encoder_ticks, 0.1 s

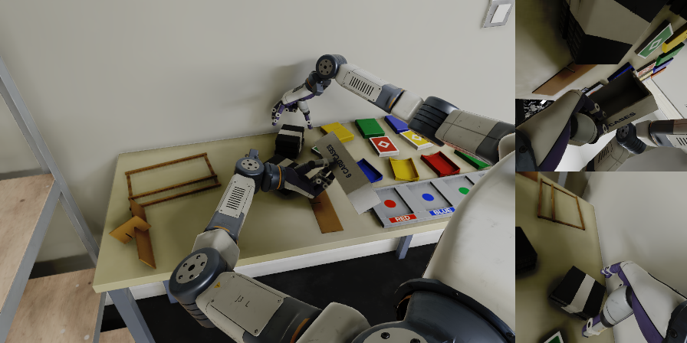R joints 66 33 -42 50 69 -67 -28, 742 -323 85, 0 0 -100, 86 52 0, 96, tips 15 -12 123, 24 106 124, 7 106 125, -10 40 66, -22 40 59. L joints 61 7 -76 63 138 -66 96, 477 -199 131, -42 -81 41, 26 33 91, 0, tips 14 -39 124, 22 -50 126, 7 -52 125, -10 -43 56, -22 -42 51. Torso joints 686. Base. Camera 69 378 671, 60 -49 -63, -65 -76 -3
2800,2425,1568,2617,2838,1280,1727,96,15,-12,123,24,106,124,7,106,125,-10,40,66,-22,40,59,2747,2127,1187,2769,3620,1295,3136,0,14,-39,124,22,-50,126,7,-52,125,-10,-43,56,-22,-42,51,686,0,0,2048

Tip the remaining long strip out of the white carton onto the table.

2798,2425,1568,2616,2838,1282,1726,96,15,-12,123,24,106,124,7,106,125,-10,40,66,-21,40,59,2800,2145,1175,2793,3617,1280,3144,0,17,-60,116,20,-38,120,6,-43,120,-10,-43,55,-21,-41,51,688,0,0,2048
